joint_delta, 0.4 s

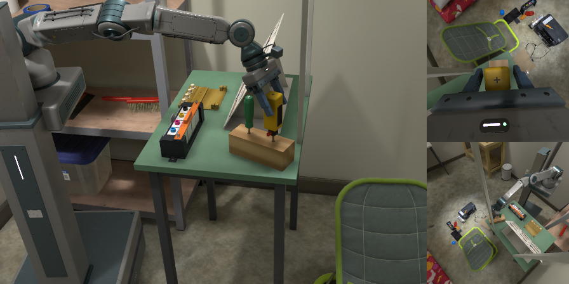R joints 114 74 36 32 130 -55 -146, -187 -784 192, -25 -40 -88, -83 56 -1, 65. Torso joints 592. Base. Camera -1382 -698 856, 84 7 -54, 4 -100 -6

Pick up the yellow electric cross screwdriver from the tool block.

R499501500497501498498468 B500500500
